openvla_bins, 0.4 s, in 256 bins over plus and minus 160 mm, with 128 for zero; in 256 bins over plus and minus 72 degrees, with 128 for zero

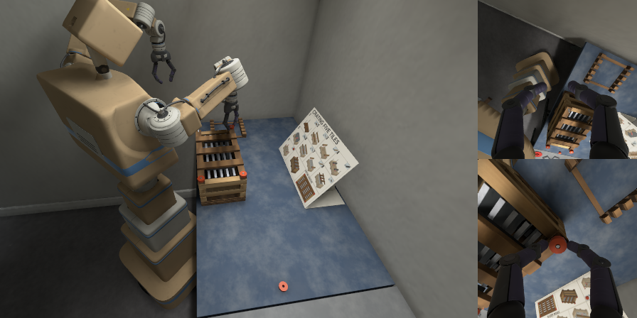R -40 -173 1143, -2 74 67, 58 -53 61, 29, tips 0 -23 146, 0 23 147. L -378 -409 1132, -2 74 67, 84 -35 41, 34, tips 0 26 146, 0 -25 146. Base. Camera 821, 2 -74 -68

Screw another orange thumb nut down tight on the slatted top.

129 126 127 130 96 99 71 128 126 128 128 130 128 128 128 128 128 128 128 69 128 128 128 128 128 128 128 128 128
